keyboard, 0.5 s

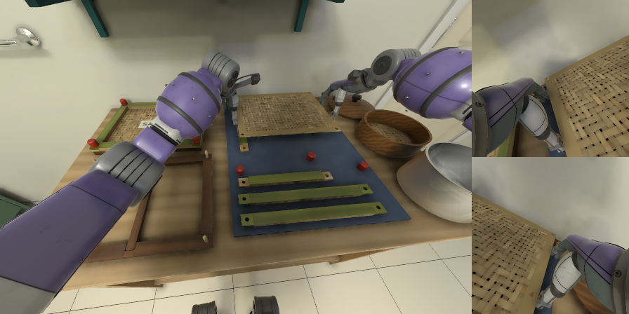R 344 341 525, -14 99 -1, -3 0 100, 92, tips 14 -6 124, 22 100 125, 6 101 125, -10 41 66. L -8 341 496, 14 99 2, 14 0 -99, 92, tips 13 7 124, 20 -100 126, 4 -100 125, -12 -101 122. Base. Head -5 50. Camera 384, 0 77 64, 100 0 0

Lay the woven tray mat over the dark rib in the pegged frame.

R> r25 thumb 2 0 0 index 2 1 0 L> r25 x1 thumb 2 0 0
